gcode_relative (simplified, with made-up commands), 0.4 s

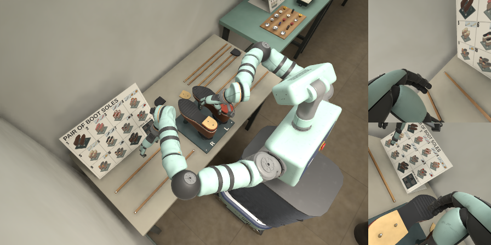R 419 119 260, 0 -1 -100, 95 31 0, 71, tips 13 -3 104, 18 81 105, 3 81 106. L 509 421 215, 3 -1 -100, 0 -100 1, 67, tips 13 0 105, 17 -79 105, 4 -79 106. Base. Camera 137 604 1158, 32 -35 -88, -74 -67 -1

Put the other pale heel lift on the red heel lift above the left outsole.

T1 G91 G1 X16.3 Y-16.1 Z14.3 A0.6 B0.4 C6.6 S71.5
T2 G91 G1 X0.0 Y0.0 Z0.0 A0.0 B0.0 C0.0 S66.8
